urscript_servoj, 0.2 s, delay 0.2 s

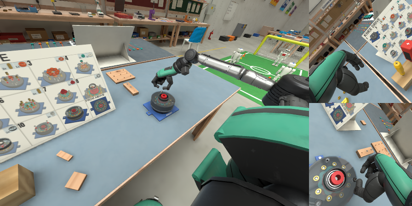R joints 94 95 -85 98 112 -56 -38, 484 -454 884, 1 0 -100, 83 56 1, 7, tips 17 31 106, 18 63 108, 6 43 74, -10 40 66, -21 39 59. L joints 105 103 -53 124 108 -75 7, 402 348 1120, 17 -6 -98, -92 34 -18, 40, tips 15 -19 125, 23 -75 126, 6 -74 125, -10 -41 66, -21 -39 60. Torso joints 180. Base. Head -42 33. Camera 156 -59 1231, 50 -56 -66, -65 -75 14
servoj([1.6365, 1.6508, -1.4756, 1.7103, 1.9495, -0.9726, -0.6588]) # right
rq_move(235) # right
set_thumb([0.017, 0.031, 0.106]) # right
set_index([0.018, 0.063, 0.108]) # right
set_middle([0.006, 0.043, 0.074]) # right
set_ring([-0.010, 0.040, 0.066]) # right
set_little([-0.021, 0.039, 0.059]) # right
servoj([1.8314, 1.7946, -0.9327, 2.1591, 1.8871, -1.3156, 0.1180]) # left
rq_move(148) # left
set_thumb([0.015, -0.019, 0.125]) # left
set_index([0.023, -0.075, 0.126]) # left
set_middle([0.006, -0.074, 0.125]) # left
set_ring([-0.010, -0.041, 0.066]) # left
set_little([-0.021, -0.039, 0.060]) # left
set_torso([0.180])
set_base([0.000, 0.000, 0.0000])
set_head([-0.7276, 0.5795])

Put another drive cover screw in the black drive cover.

servoj([1.7929, 1.3202, -1.5976, 1.4592, 1.8942, -0.9845, -0.5544]) # right
rq_move(232) # right
set_thumb([0.017, 0.030, 0.106]) # right
set_index([0.018, 0.064, 0.108]) # right
set_middle([0.006, 0.044, 0.074]) # right
set_little([-0.021, 0.039, 0.060]) # right
servoj([1.8334, 1.7940, -0.9298, 2.1576, 1.8887, -1.3188, 0.1182]) # left
set_middle([0.005, -0.074, 0.125]) # left
set_torso([0.179])
set_base([0.000, 0.000, 0.0006])
